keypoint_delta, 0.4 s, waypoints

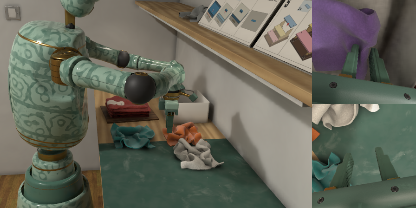R 79 540 1212, 0 100 0, 5 0 -100, 39. L 122 640 1700, 2 100 1, -98 2 -21, 20. Base. Camera 693, 2 35 94, 100 -5 0

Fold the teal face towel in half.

R500500500 L503394501500501500500501500
